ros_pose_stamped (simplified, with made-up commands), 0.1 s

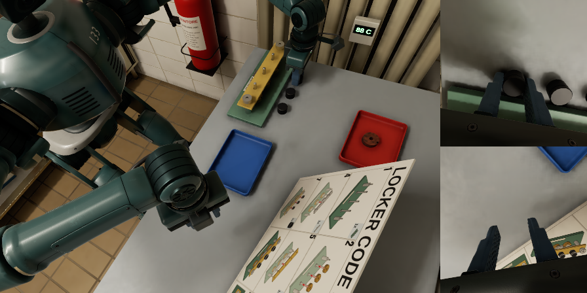R 487 -166 127, 0 0 -100, 61 79 0, 38. L 513 339 16, -1 0 -100, -4 -100 0, 27. Base. Camera 650 -254 655, -33 39 -86, 89 44 -14
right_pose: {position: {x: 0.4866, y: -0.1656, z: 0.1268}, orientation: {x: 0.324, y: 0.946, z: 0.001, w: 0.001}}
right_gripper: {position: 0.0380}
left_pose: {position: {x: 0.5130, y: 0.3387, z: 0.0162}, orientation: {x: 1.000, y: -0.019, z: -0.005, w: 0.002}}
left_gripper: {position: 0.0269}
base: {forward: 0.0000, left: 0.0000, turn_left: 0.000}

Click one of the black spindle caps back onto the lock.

left_pose: {position: {x: 0.5130, y: 0.3387, z: 0.0272}, orientation: {x: 1.000, y: -0.019, z: -0.005, w: 0.002}}
left_gripper: {position: 0.0000}
base: {forward: 0.0000, left: 0.0001, turn_left: 0.000}
